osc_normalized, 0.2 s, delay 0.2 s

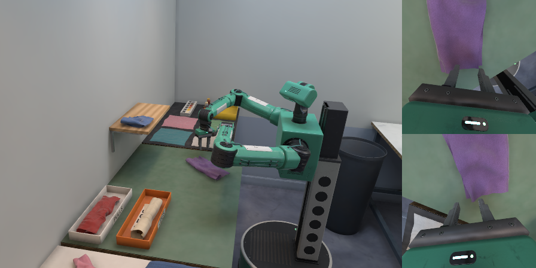R 580 -88 882, 0 2 -100, 78 63 2, 45. L 440 78 881, 1 -2 -100, -75 -66 1, 45. Base. Camera 316 1724 1754, 14 -91 -39, -98 -18 5

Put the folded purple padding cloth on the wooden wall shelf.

[-0.060, 0.011, 0.001, 0.013, 0.007, -0.184, 0.18, 0.112, 0.053, 0.001, -0.007, -0.021, -0.210, 0.18, 0.000, 0.000, 0.000]
